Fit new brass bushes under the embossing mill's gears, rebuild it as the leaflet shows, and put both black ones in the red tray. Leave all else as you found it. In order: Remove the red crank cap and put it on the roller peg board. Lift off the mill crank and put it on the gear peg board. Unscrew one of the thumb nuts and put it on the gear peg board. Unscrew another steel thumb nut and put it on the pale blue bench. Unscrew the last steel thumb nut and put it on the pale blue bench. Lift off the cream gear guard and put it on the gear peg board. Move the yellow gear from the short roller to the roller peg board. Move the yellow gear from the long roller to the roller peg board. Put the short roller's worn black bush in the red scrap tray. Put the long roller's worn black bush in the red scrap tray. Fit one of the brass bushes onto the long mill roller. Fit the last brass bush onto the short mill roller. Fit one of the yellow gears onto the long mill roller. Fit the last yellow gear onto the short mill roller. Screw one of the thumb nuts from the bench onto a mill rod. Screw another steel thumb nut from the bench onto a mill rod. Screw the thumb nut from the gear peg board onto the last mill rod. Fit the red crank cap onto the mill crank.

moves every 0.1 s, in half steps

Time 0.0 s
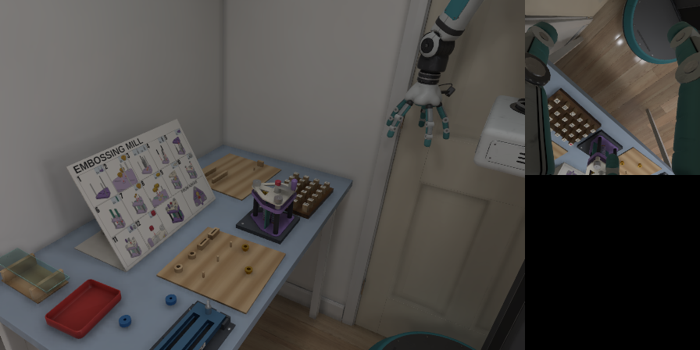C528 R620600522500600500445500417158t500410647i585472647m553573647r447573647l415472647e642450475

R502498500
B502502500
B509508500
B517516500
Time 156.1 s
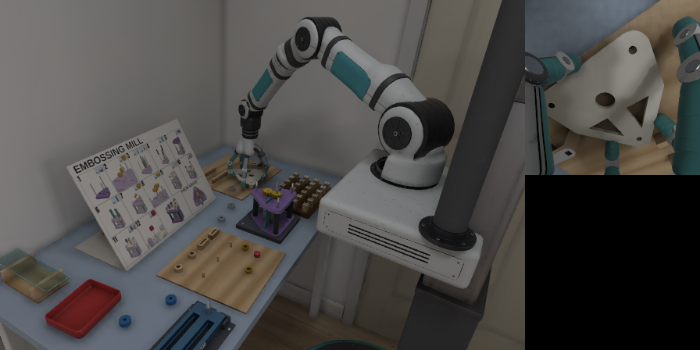C528 R493667566500600500412500547101t500439647i590471645m534546647r466546647l411471645e535535504

R500504498t500500499m500500501r499500500
Rt500499500m500501500
Rm500501500r500501500
Rt500500501m500501500r500501500
Rt500499500m501501500r500502500
Rt500498500m502502500r499502500
hold
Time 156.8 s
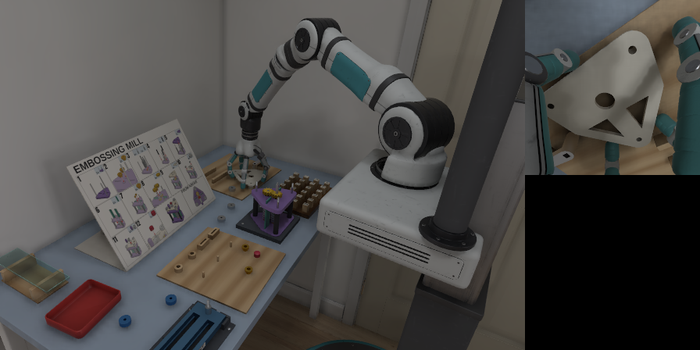C528 R492668566500600500412500547107t500436647i590471645m536548647r464549647l411471645e535536504

Ri504499498m501502500r499502500l496499498
R501498498t500497500i513496492m503504500r497504500l486496492
Rt500496500i515495491m503505500r497505500l484495491
Ri515495490l485495490
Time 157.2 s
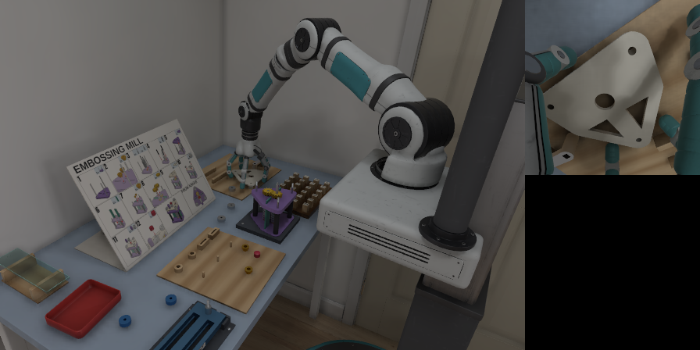C528 R492668566500600500412500547116t500432647i602467638m538553647r461553647l397467637e535536504

Rt500499500i511496491r499502500l489496491
Ri508498493l493497494
R502496500t500502500l495498496
R502486500t500501500i503499497
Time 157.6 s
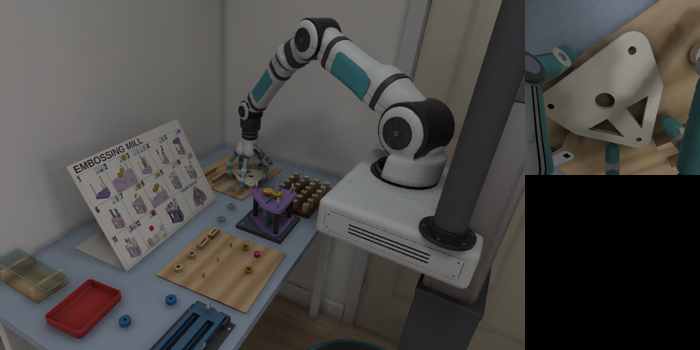C528 R492667566500600500412500547117t500433647i612464630m539554647r461554647l388463630e535535504

R501470498500502500500
R500446494500510500500l499500499
R503428489500518500500t500502500m499499500r501498500
R506424476500524500500t500506500m497496500r503496500
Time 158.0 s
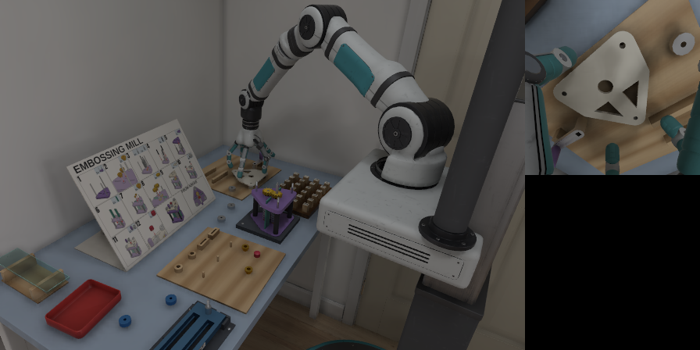C528 R493657565500600500415500553117t500433647i612463629m539554647r461554647l389464631e536528501

R510426465500528500500t500509500m495493500r505493500
R512432450500532500500t500510500m494492500r506491500
R515440436500536500500t500508500m494491500r507491500
R520448423498540499500m493491500r507491500
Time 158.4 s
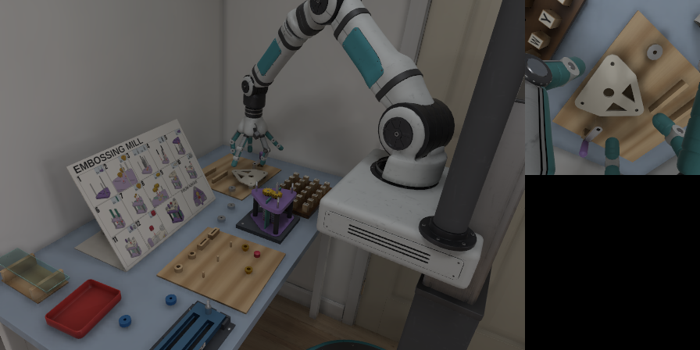C528 R495641552500600501434499575093t500445647i613463629m532544647r468544647l389464631e540513491

R523454412498544499500t500505500m493490500r507491500
R525462403500548500500t500507500m493490500r507490500
R526468399500552500500t500510500m493490500r507490500
R526476397498552500500t500511500m493491500r507490500
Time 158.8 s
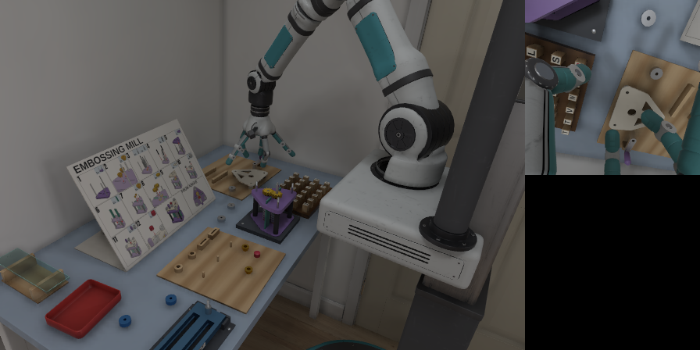C528 R501634531500600501466499594068t500454647i613463629m524532647r476532647l389464631e546499478

R527482394498550500500t500511500m493491500r507491500
R529486392498546499500t500511500m496495500r503496500
R528490396498542499500m497495500r503496500
R524494407498534500500t500506500
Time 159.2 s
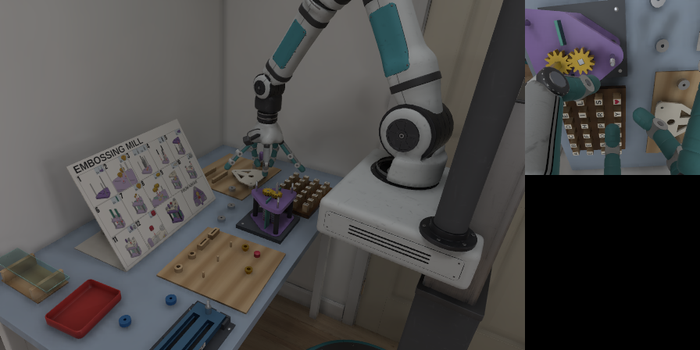C528 R506631508500600501499499600048t500466647i613463629m518525647r481526647l389464631e551490465

R520496423498526500500t500503499m498497499r501498499
R516498447498516500500t500507498i498501502m496495498r504495498l500500499
R511500468498508500500t500502499i500500501m499499499r501499499l499500498
R505498488500504500500t500501500m501501500r500500501l497499497
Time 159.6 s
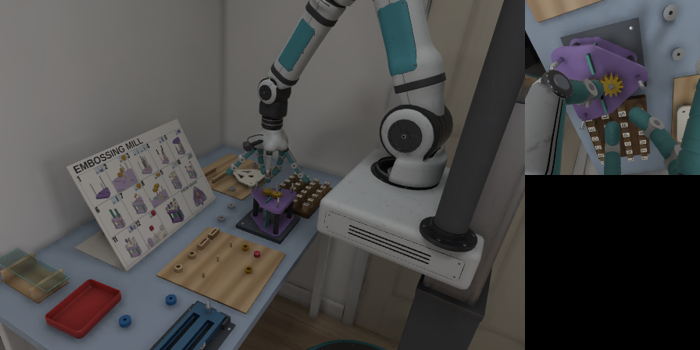C528 R509631497500600500510500599039t500471646i612464629m516522646r484522646l391465633e555487458

Rt500499501i501500499l498499498
hold
Rl496499496
R502500500l496499496
hold
R502506500
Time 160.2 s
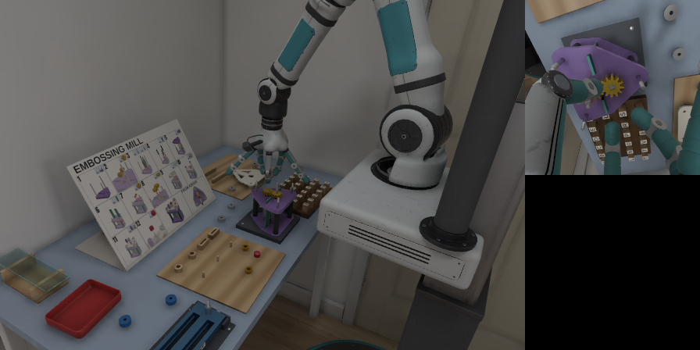C528 R508631497500600500510500599042t500471647i613464629m517524646r483524647l390464632e555487458

R504520499l497499497
R504536499
R504548501r501499500
R502546501t500504500m498498500r503496500
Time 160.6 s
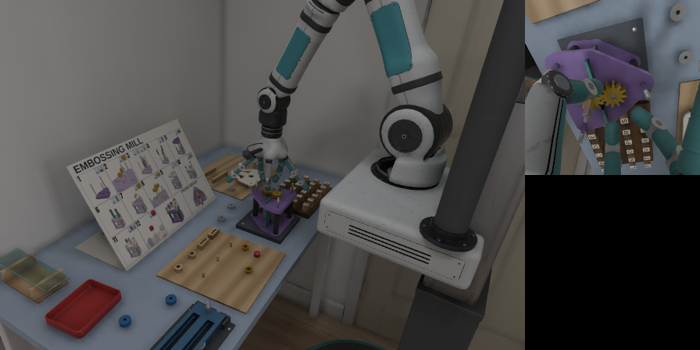C528 R509637497500600500510500599042t500471647i613464629m517524646r483524647l390464632e550490462

R502534500t500505500m497497500r503495500
R504518499t500505500m497497500r504495499
R504504499t500505500m497496500r504495499
Rt500505500m498496500r502498500
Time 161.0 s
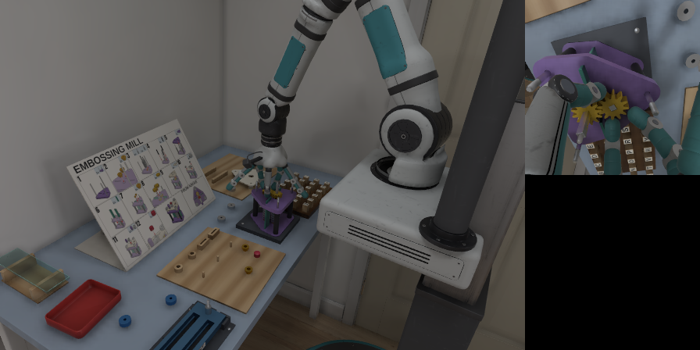C528 R509644497500600500510500599032t500476647i613464629m514520646r487519647l390464631e547492465

Rt500500499m498496500r499500500
Rt500503498m499499499r502497498
Rt500507497i498500502m497496498r505494497l499500499
Rt500509496i495501505m496496497r506493496l503501503
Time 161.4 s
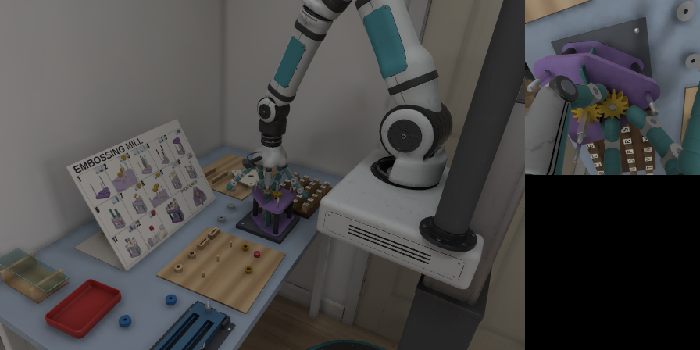C528 R509643497500600500510500599029t500478646i613464629m514519647r487518647l390464632e547492465

Rt500508497i494502505m496495497l506502505
Rt500507497i494502505l507502505
R502492500i494502505l506502505
R502480500i494502505l506502504
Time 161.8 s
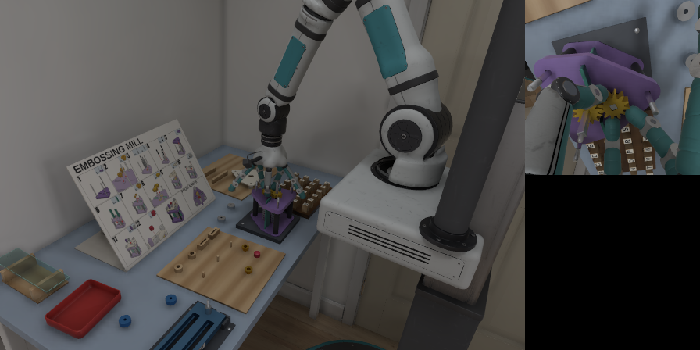C528 R509643497500600500510500599028t500479646i606465635m513519646r487518646l397466637e547492464

R497462497500504500500i494502504l506502504
R492444492500508500500i494502504l504501503
R476446477500514500500i494502504m496496497l504501503
R454464458500518500500i493502504l503501501
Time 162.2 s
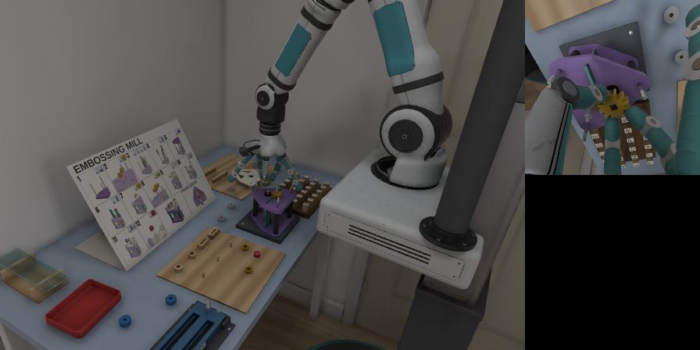C528 R506633495500600501516499599028t500479646i599468640m513518646r487518646l402468641e552487458

R434490442498524500500l498500499
R426512434498528500500
R428530435500530500500t500508496i496501502m495495497r506493496
R438546441500530502500t500509496m494494497r507492496
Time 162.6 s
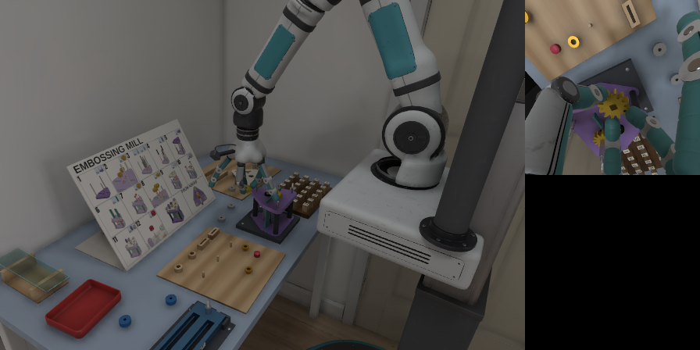C528 R491635481501600501536499593028t500479646i593470644m513519646r487518646l401468641e544490454

R449564453499530502500i497501501m494494496r507492495l499499499
R460580463499530502500i498501501
R471594474499528502500t500508496m497494497r504493496
R483604482499526502500r501497499
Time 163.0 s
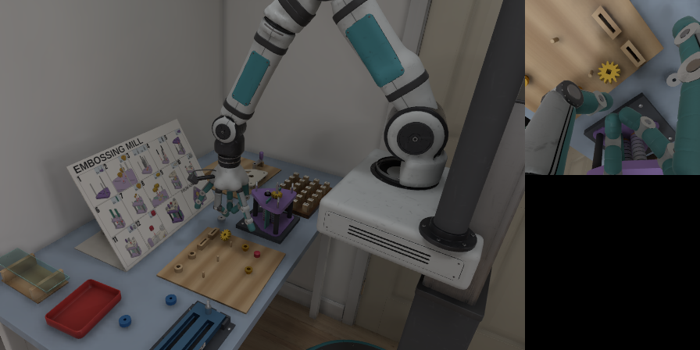C528 R481652473501600500556500583010t500488642i590471645m508513642r493510642l403468642e527500455

R493590489500520502500t500493504i523493484m505505504r495505504l484495487
R500546498500510502500t500496505m502503505r498504505l484495487
Rr499502504
Rt500502501m498498501r501499501
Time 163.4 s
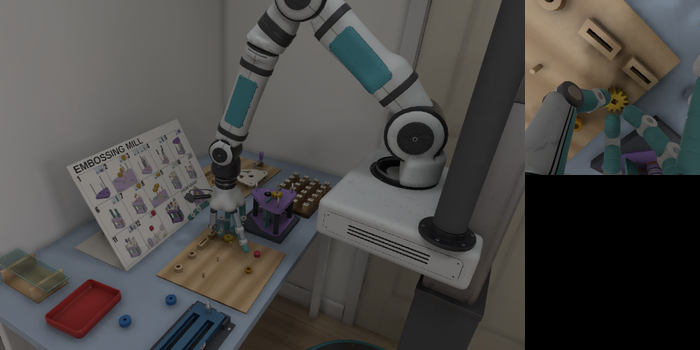C528 R479664471500600500563500577018t500484646i610464631m511515647r490514647l391465633e519508457

Rt500505500m497496500r503496500
Rm497495500r503496500
Rt500505500m497495500r503496500
Rt500504500m496495499r503496500
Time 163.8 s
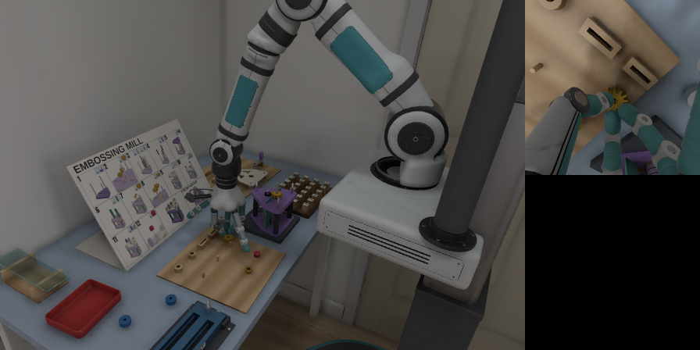C528 R479664471500600500563500578008t500489646i612464629m508511647r493510647l389464631e519508457

Rt500504500m496495499r503495500
Rt500505500m496495499r504495502
R502492500t500495500m501502499r498504499l497499497
R502478500t500490500m503506499r496507498
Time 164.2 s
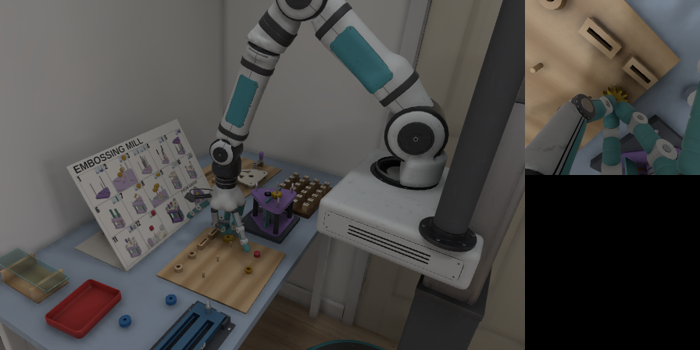C528 R479663471500600500563500578002t500492647i612464629m507507647r494506649l389464631e520508457

R504456501500496500500t500497500m499501499r500502497
R509430504500490500500t500498500m500502500r499503499
R516412508500484500500t500497500m502503500r498504500
R524404515500480500500t500492500m505507500r495507500
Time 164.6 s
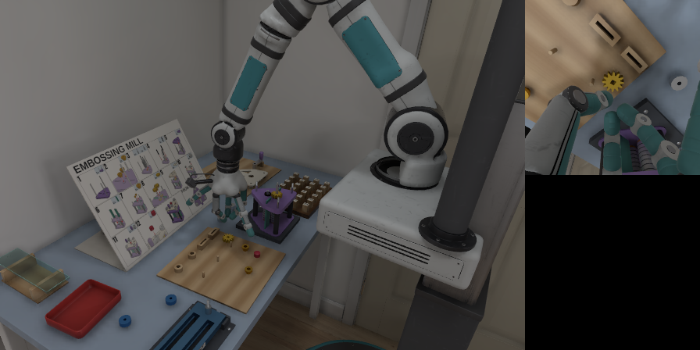C528 R481650472499600500557500582011t500486647i612464629m508511646r492511646l389464630e529499454

R537410524500478498500t500489500m506509500r494509500
R547422530500478498500t500489500m507510500r493510500
R559436537500478500500t500491500m506508501r494508501
R571446544500476500500
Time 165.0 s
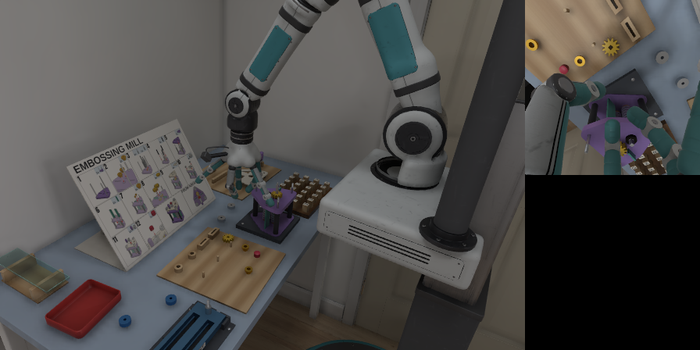C528 R490632478499600500543500590037t500473647i612464629m515521646r484521646l388464630e546488452

R583460551500474498500m502503500r498503500
R590474556500474498500
R585490553500478498500
R573504546501484498500
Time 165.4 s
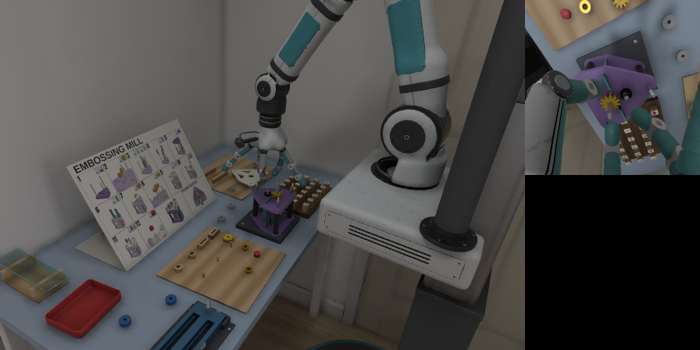C528 R508626489499600499525501597042t500471647i612464629m517524646r483524646l388464630e559484452

R551518533501488498500
R527524518
R510522506500496500500
hold
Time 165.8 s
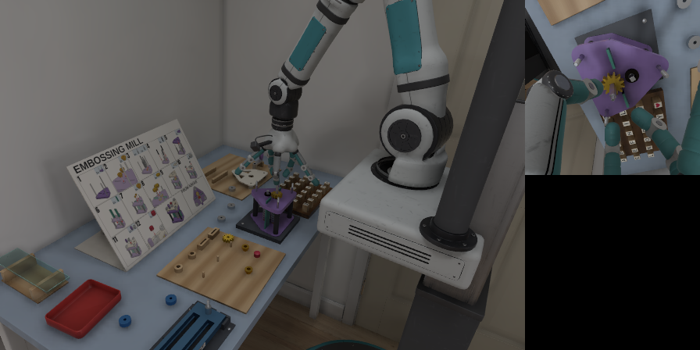C528 R515631494500600499519501598043t500471647i612464629m517524646r482524646l388464630e559485455

hold
hold
hold
R502500501
R503500503
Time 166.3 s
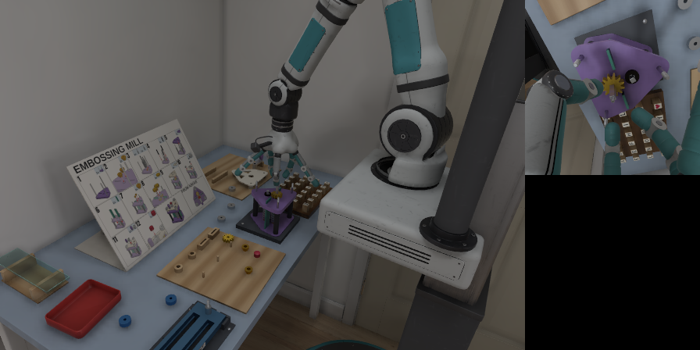C528 R515631494500600500519500598043t500471647i612464629m517524646r482524646l388464630e559485455

hold
hold
hold
R502512500500498500500
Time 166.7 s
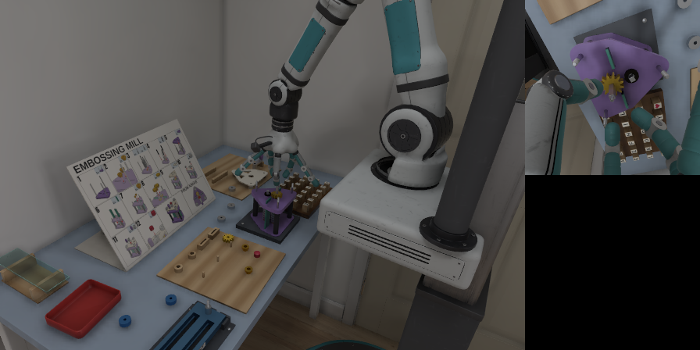C528 R515631494500600500519500598043t500471647i612464629m517524646r482524646l388464630e559485455

R502528500500496500500
R501542498500494500500
R503550497500492500500t500502500m499499500r501499500l499500499
R504542499t500505500m498496500r503496500
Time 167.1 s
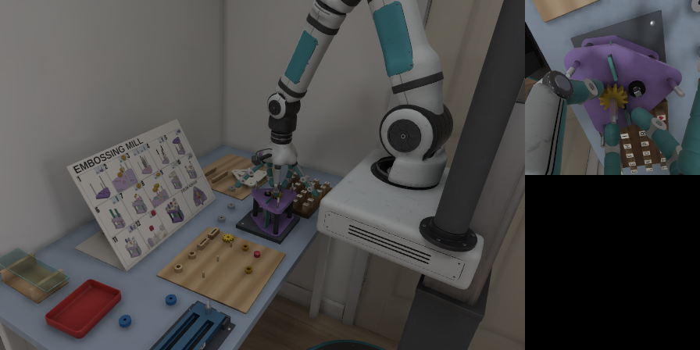C528 R516641494500600499514501599041t500472647i612464629m517524646r483524646l389464631e552488461

R502526500t500505500
R502510500t500505500m497496500r503496500l498499498
Rt500505500m497497500r503496500
Rt500505500m497497500r503496500
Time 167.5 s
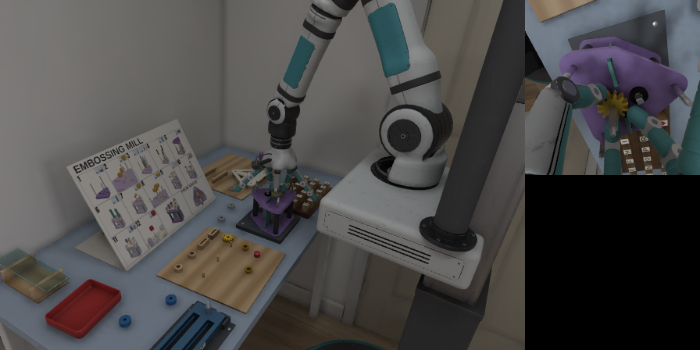C528 R515643494500600500514500599031t500478647i612464629m514520647r486519647l388464630e550490463

Rt500501500m499498500r500499500
Rt500504497i499500501m498497498r502497498
Rt500509495i497501503m496494496r504494496l503501502
Rt500512494i494502505m494492495r506492495l506502505
Ri494502505m495493496l508503507
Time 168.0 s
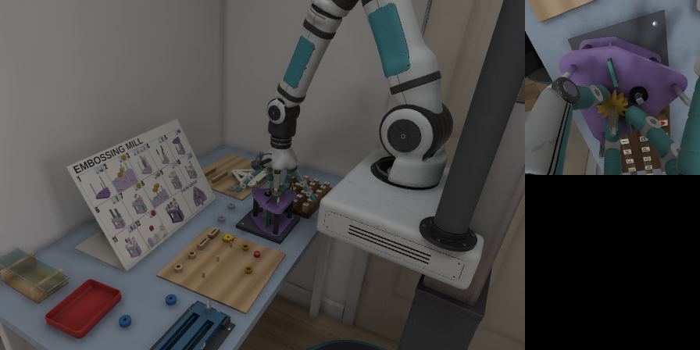C528 R515643494500600500514500599028t500479646i610465632m513518646r487518646l393465634e550490463

Rt500510495i494502505l506502504
R502488500i494502505r504492496l503501502
R502476500i494502504r502493497l502501501
R502468500i494502504r502495498
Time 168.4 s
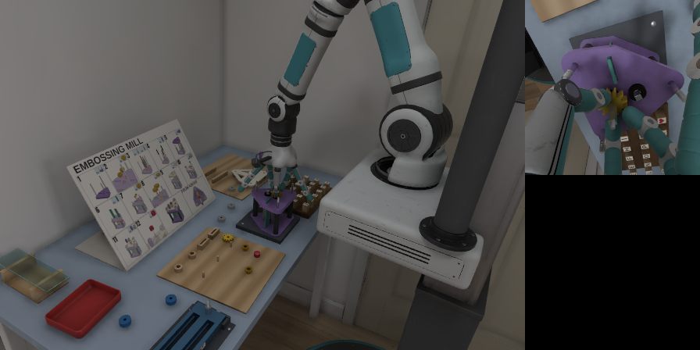C528 R515641494500600500514500599020t500483644i602467638m511516644r489516644l402468641e552489462

R504464499i493502504
R502462501i493502504l497499498
R502462500i493502504
R499460494i494502503
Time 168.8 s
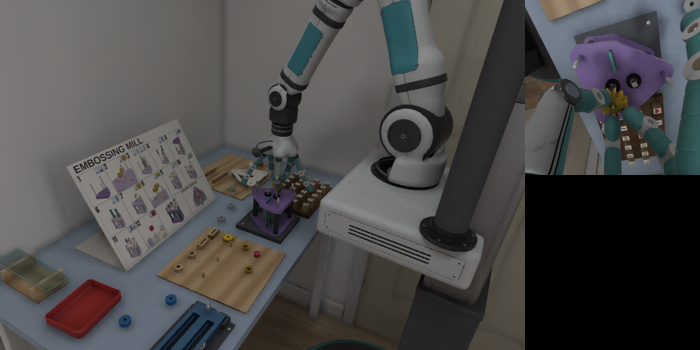C528 R515633494500600500514500599020t500483644i594469642m511516644r489516645l404469642e557485456

R491460482500498500500i495502503
R472472455500496500500
R455488429500494500500
R444498409500494500500
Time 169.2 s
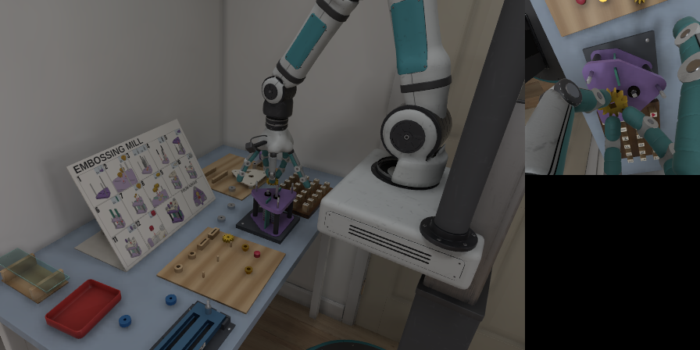C528 R511627487500600500512500599020t500483644i590471645m511516644r489516645l403469642e560483450

R438506400500492500500
R437514396498490500500
R437522396499490502500
R438532400499490502500
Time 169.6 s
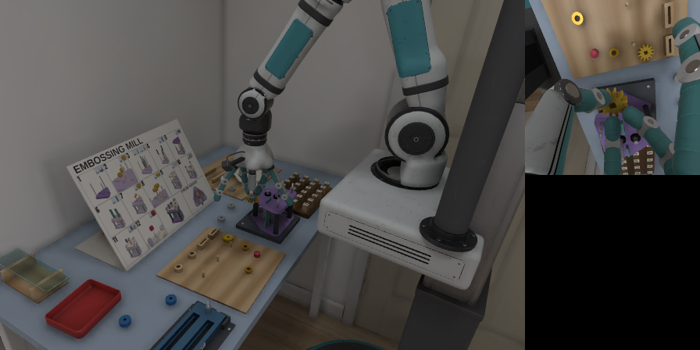C528 R496630462501600501505499600020t500483644i589471645m511516644r489516645l403469642e552485444

R441542405498490500500
R448552416496492501500
R455560427497492503500
R464570439499492502500
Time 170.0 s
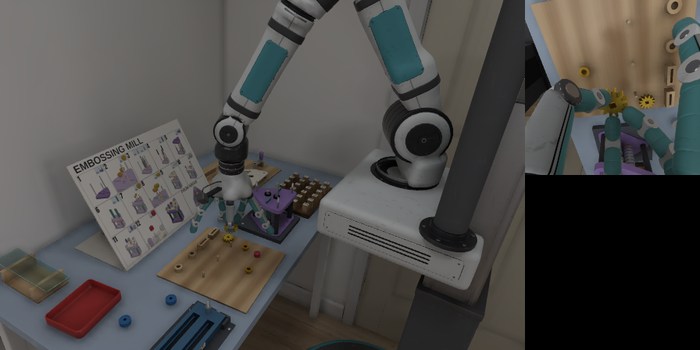C528 R483641444501600500498500600020t500483644i589471645m511516644r489516645l403469642e536492439

R471580451499492502500
R479588466498494500500
R488592476498494500500
R495578489
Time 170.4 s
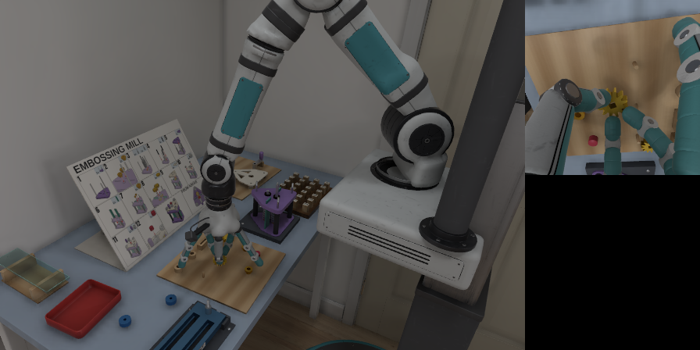C528 R478660435501600500493500600020t500483644i589471645m511516644r489516645l402469642e519504435

R501558496
R502534500
R502518501l497499498
R502508501500498502500t500502499i506498497m499498499r501498499l496498497
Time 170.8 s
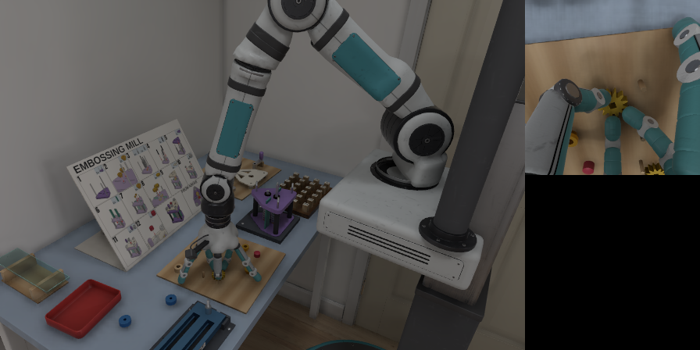C528 R478669435501600500493500600020t500483644i589471645m511516644r489515645l402468641e513511435

Rt500494501i513495492m503503501r497503501l490496492
Rt500489502i516494490m505506502r495507502l492497494
Rt500488503i518494487m506507503r494508503l487496489
Rt500490502m505506502r495507502
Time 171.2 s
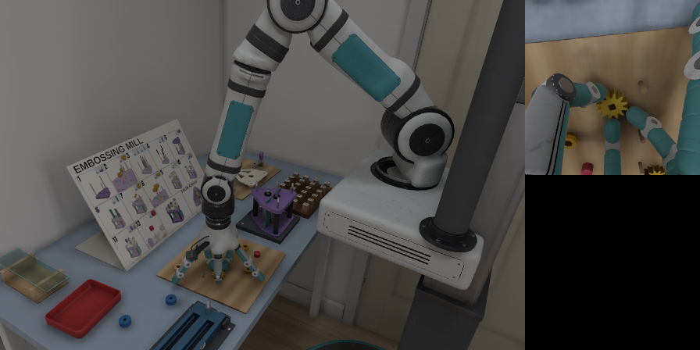C528 R478670435500600500492500600035t500474646i606465635m515520646r485520646l393465635e513511435

Rt500497501m502503501r498503501l494498494
Rm500501500
Rt500502500r500499500l499500499
R502492500
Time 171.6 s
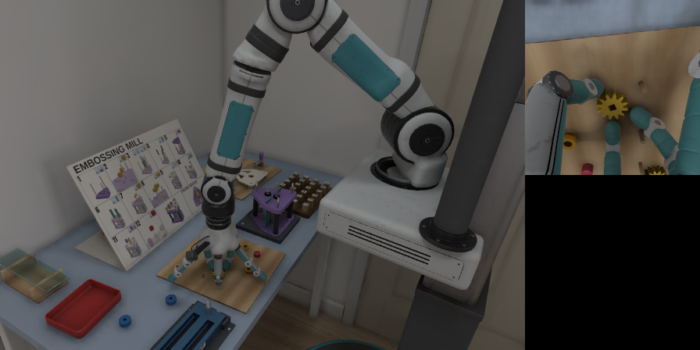C528 R478670435500600500492500600041t500471647i612463630m517523647r483523647l390464632e513511435

R502480500l498499498
R502462501l496499496
R502442501
R502440501
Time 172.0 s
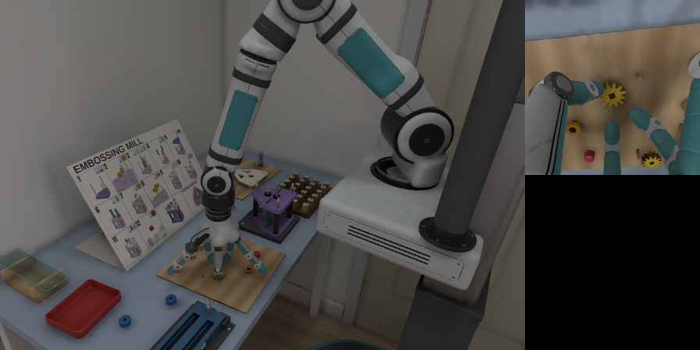C528 R478662435500600500492500600040t500472647i612463630m516523647r483523647l390464631e518505435

R502454500
R502474500
hold
R502498501
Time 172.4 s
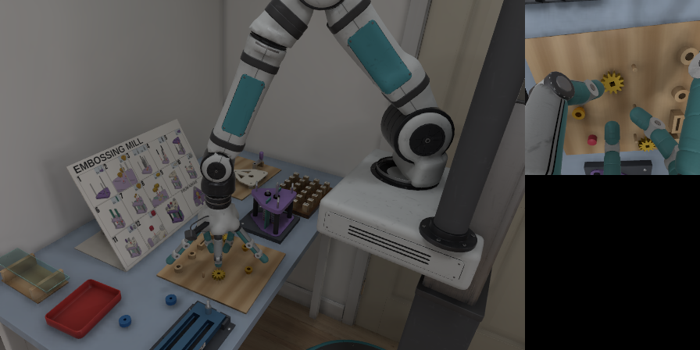C528 R478656435500600500492500600040t500472647i612463630m516523647r483523647l389464631e523501435

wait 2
Rt500497501m502502501r499503501
Rt500482505m511514505r490515505
Rt500463505m524532505r477532505
Rt500448500m531542500r469542500
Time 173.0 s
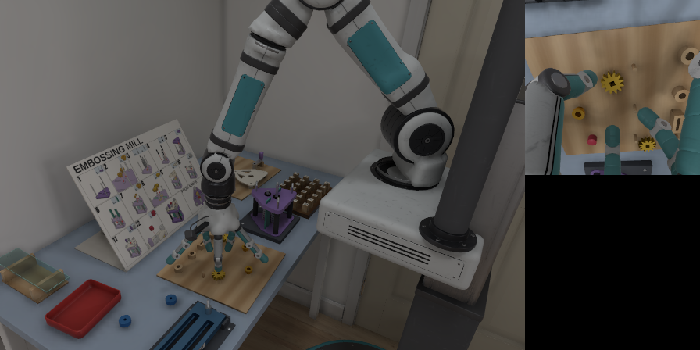C528 R478656435500600500492500600075t500454652i612463630m527537652r473537652l389464631e523501435

Rt500459496m526536495r474536495
Rt500474494
hold
Rt500496498
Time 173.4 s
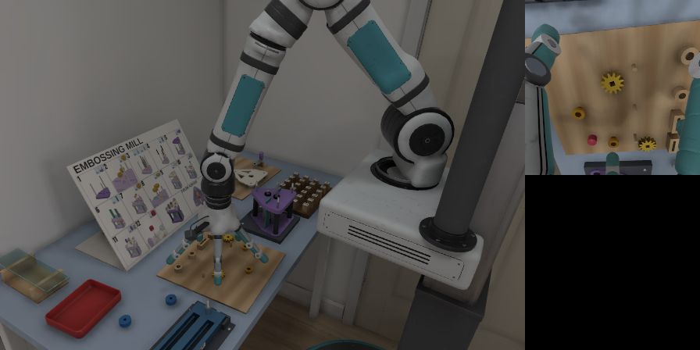C528 R478656435500600500492500600158t500411647i612463630m552572647r448572648l389464631e522501435

hold
hold
R502492500t500509500m498498499r502498499l498499498
R502484501500502500500t500512500m496495499r504495499
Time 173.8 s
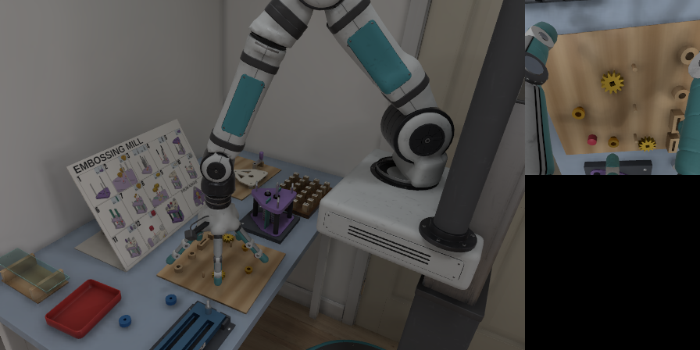C528 R478656435500600500492500600158t500410646i612463630m553572647r448572647l389464631e523501435

R503472503t500512500m495492500r505493500
R505462505500502500500t500508500m494492500r505492500
R509454510500502500500t500506500m494492500r506491500
R511448518500504500500t500505500m494491500r506491500
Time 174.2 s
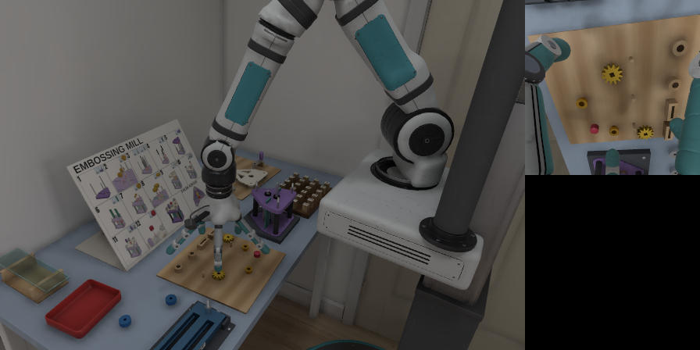C528 R478648436500600500493500600135t500426647i612463630m545562647r455562647l389464631e529496436

R515448525500504500500t500504500m494491500r506491500
R516450531500504500500t500505500m493491500r506491500
R520454538500504500500t500506500m493491500r507491500
R524458546500506500500t500507500m493491500r507491500
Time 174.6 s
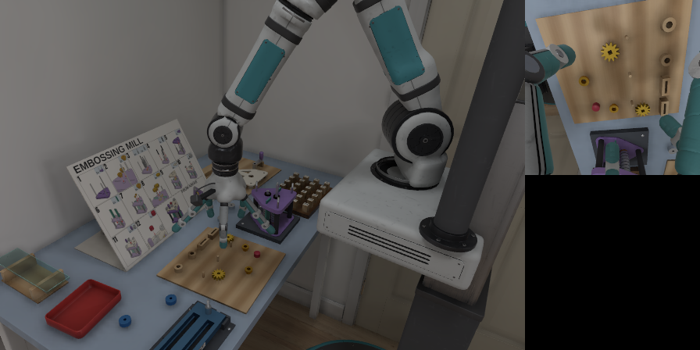C528 R482637442500600500496500600113t500432647i612463630m537551647r463551647l389464631e539490438

R530464552500506500500t500507500m493491500r507491500
R531468558500506498500t500508500m493491500r507491500
R532474564501506498500t500508500m493490500r507490500
R535478565502506500500t500508500m493490497r507490497
